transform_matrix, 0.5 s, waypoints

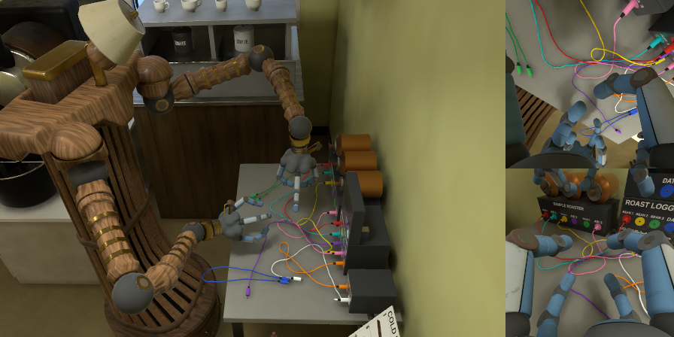R 580 28 146, 71 68 -19, 39 -60 -69, 78, tips 0 -49 179, 49 -1 179, 0 49 179, -49 -1 179. L 686 166 215, -1 0 -100, 98 21 -1, 23, tips 0 21 162, 144 0 159, 0 -21 163, -146 0 157. Base. Camera 950 -1030 1328, -27 72 -64, 95 31 -5
right matrix: 0.584 0.392 0.710 0.580 -0.420 -0.603 0.678 0.028 0.695 -0.694 -0.188 0.146; gripper: 0.078; thumb: 0.000 -0.049 0.179; index: 0.049 -0.001 0.179; middle: 0.000 0.049 0.179; ring: -0.049 -0.001 0.179
left matrix: -0.205 0.979 -0.014 0.686 0.979 0.205 -0.003 0.166 -0.001 -0.014 -1.000 0.215; gripper: 0.023; thumb: 0.000 0.021 0.162; index: 0.144 0.000 0.159; middle: 0.000 -0.021 0.163; ring: -0.146 0.000 0.157
base: 0.000 0.000 0.000

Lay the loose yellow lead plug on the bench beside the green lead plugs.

right matrix: 0.591 0.423 0.687 0.570 -0.404 -0.582 0.706 0.028 0.699 -0.694 -0.173 0.147; gripper: 0.076; thumb: 0.000 -0.048 0.179; middle: 0.000 0.048 0.179; ring: -0.048 0.000 0.179
left matrix: -0.400 0.916 0.001 0.752 0.916 0.400 0.000 0.136 0.000 0.001 -1.000 0.114; index: 0.147 0.000 0.157
